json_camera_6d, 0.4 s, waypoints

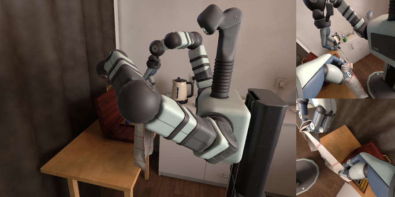R 22 -29 872, 40 90 19, -88 31 36, 0, tips 13 34 105, 19 44 106, 3 42 107, -10 38 102. L -27 21 735, 42 88 21, -26 34 -90, 1, tips 13 -36 102, 17 -49 104, 4 -49 104, -11 -47 102. Base. Camera 637, 1 -94 -34
{"right": {"position": [0.022, -0.029, 0.872], "rotation": [-0.259, 0.312, -0.914, -0.880, 0.314, 0.356], "gripper": 0.000, "thumb": [0.013, 0.034, 0.105], "index": [0.019, 0.044, 0.106], "middle": [0.003, 0.042, 0.107], "ring": [-0.010, 0.038, 0.102]}, "left": {"position": [-0.027, 0.021, 0.735], "rotation": [0.868, -0.326, -0.374, -0.264, 0.335, -0.904], "gripper": 0.001, "thumb": [0.013, -0.036, 0.102], "index": [0.017, -0.049, 0.104], "middle": [0.004, -0.049, 0.104], "ring": [-0.011, -0.047, 0.102]}, "base": [0.000, 0.000, 0.000]}

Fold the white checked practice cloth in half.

{"right": {"position": [0.022, -0.030, 0.874], "rotation": [-0.254, 0.326, -0.911, -0.878, 0.317, 0.358], "gripper": 0.000, "thumb": [0.014, 0.049, 0.100], "index": [0.017, 0.035, 0.103], "middle": [0.004, 0.035, 0.104], "ring": [-0.010, 0.038, 0.102]}, "left": {"position": [-0.026, 0.021, 0.736], "rotation": [0.868, -0.333, -0.368, -0.254, 0.337, -0.906], "gripper": 0.000, "thumb": [0.013, -0.038, 0.101], "index": [0.017, -0.045, 0.103], "middle": [0.004, -0.049, 0.104], "ring": [-0.011, -0.047, 0.102]}, "base": [0.000, 0.000, 0.000]}
